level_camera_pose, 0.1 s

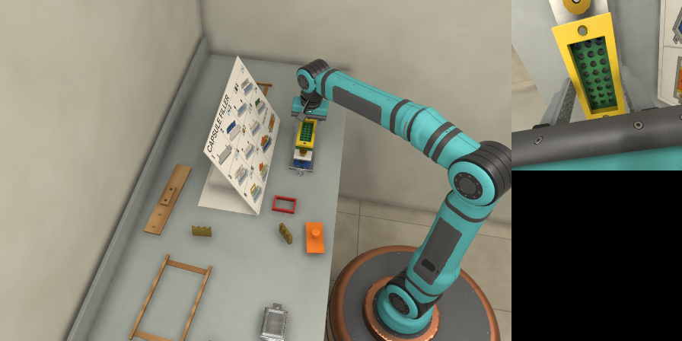R 176 1101 1083, -1 100 0, -98 -1 19, 55. Base. Camera 1185, 0 77 64, 100 -1 0
R544775521499600500402499519055 B500500500

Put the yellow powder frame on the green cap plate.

R544777521499600500402499519047
